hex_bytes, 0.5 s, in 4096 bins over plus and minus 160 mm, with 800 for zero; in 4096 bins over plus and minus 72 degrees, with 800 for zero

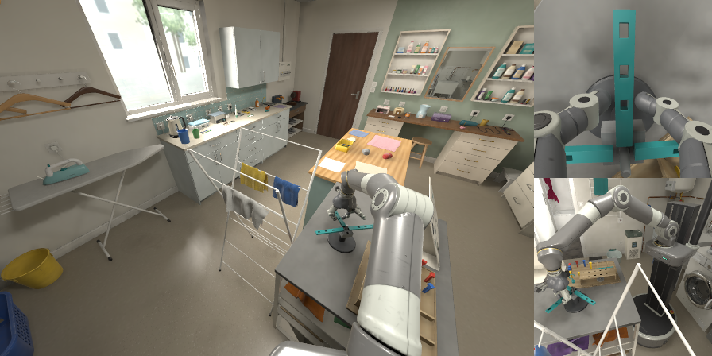R 408 762 686, 6 100 7, 99 -7 8, 25, tips 0 -25 176, 30 122 159, 0 23 178, -30 122 159. Base. Camera 1739, 0 58 81, 100 0 0

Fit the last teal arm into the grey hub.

7B383A5C48187EE852D418008008008008008008008008008008017F4800800800
